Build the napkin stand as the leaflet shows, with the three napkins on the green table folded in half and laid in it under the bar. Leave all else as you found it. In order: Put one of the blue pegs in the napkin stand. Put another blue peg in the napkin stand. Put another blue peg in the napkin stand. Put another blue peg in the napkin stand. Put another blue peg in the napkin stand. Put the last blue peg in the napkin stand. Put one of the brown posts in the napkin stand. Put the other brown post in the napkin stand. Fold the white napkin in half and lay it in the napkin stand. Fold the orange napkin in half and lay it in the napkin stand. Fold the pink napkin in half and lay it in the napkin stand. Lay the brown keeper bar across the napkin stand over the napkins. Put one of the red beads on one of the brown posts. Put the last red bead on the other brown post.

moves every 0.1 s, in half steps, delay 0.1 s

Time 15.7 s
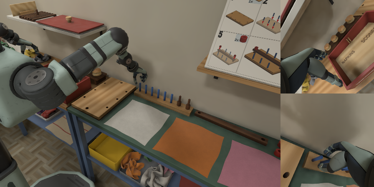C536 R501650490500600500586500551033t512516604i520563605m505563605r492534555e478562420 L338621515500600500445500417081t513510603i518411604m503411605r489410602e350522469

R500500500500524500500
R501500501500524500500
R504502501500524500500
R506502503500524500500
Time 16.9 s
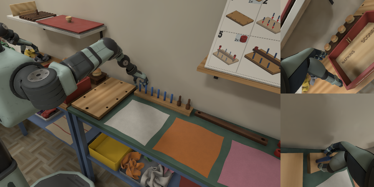C536 R503659492500600500598500520033t512516604i520563605m505563605r492534555e468576430 L339621515500600500445500417081t513510603i518411604m503411605r489410602e350522469

R500504497
hold
hold
hold
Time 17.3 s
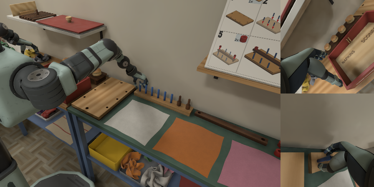C536 R503660492500600500598500520033t512516604i520563605m505563605r492534555e468576430 L338621515500600500445500417081t513510603i518411604m503411605r489410602e350522469

hold
R500498494
hold
hold
Ri500499500m500499500
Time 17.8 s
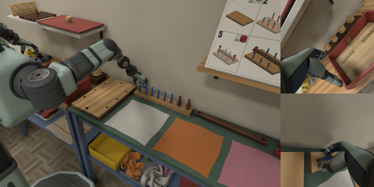C536 R503660491500600500598500520033t512516604i520562605m505563605r492534555e468576430 L338621515500600500445500417081t513510603i518411604m503411605r489410602e350522469

Rt500504500i500496500m500496500
R499498496i500495500m500495500
Rt500505500i500495500m500495500
Rt500504500i500495500m500495500
Rt500504500i500495500m500495500
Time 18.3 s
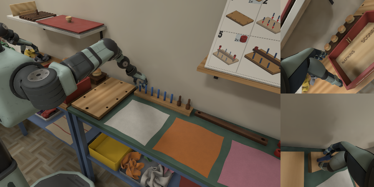C536 R503660491500600500598500520023t513521604i520557605m505557605r492534555e468576430 L338621515500600500445500417081t513510603i518411604m503411605r489410602e350522469

Rt500504500i500495500m500495500
Rt500504500i500495500m500495500
Rt500504500i500495500m500495500
Rt500505500i500495500m500495500
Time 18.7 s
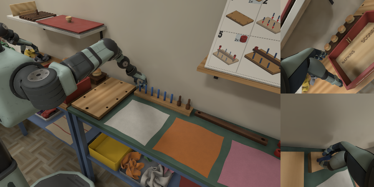C536 R503660491500600500598500520012t513526605i520550605m505551605r492534555e468576430 L338621515500600500445500417081t513510603i518411604m503411605r489410602e350522469

Rt500505500i500495500m500495500
Rt500505500i500494500m500495500
Rt500501500i500496500m500498500
Rt501513495i498494497m500494497r500500499
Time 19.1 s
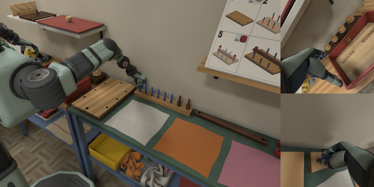C536 R503660491500600500598500520006t513528605i521546606m505547606r492534555e468576430 L338621515500600500445500417081t513510603i518411604m503411605r489410602e350522469

Rt503528487i497488494m499488493r500500498
Rt506538477i495483490m498483488r500500497
Rt505536478i495482490m498482488
R500498497i494482491m498479487r500500498
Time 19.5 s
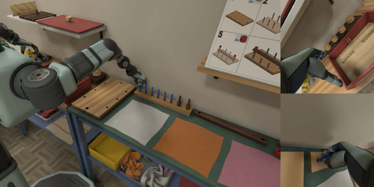C536 R503660491501600500598500520000t513534603i522543604m505549606r492534553e468576430 L339621515500600500445500417081t513510603i518411604m503411605r489410602e350522469

Rt505531481i494484492m498476485r500500498
Rt506530482r500500498
hold
Rt505526486i496488494m499478487r500500498
